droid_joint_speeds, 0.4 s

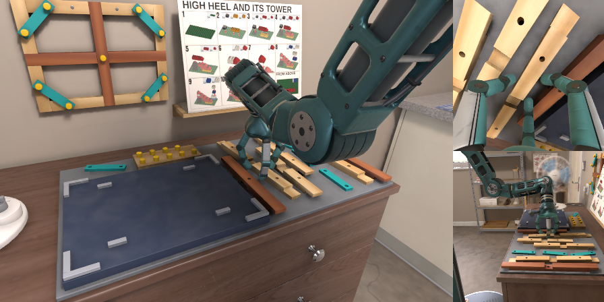R joints 29 20 80 -39 -92 -103, 417 -263 32, 0 0 -100, 34 94 0, 50, tips 0 -34 153, 29 17 152, -29 17 152. Torso joints 807. Base. Camera 102 296 386, 55 -71 -44, -78 -62 3

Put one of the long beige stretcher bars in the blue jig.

[0.00, 0.00, -0.02, 0.00, 0.02, 0.01, 0.68, 0.000, 0.013, 0.001, -0.010, -0.007, 0.000, 0.010, -0.007, 0.000, 0.000, 0.000, 0.000, 0.000]
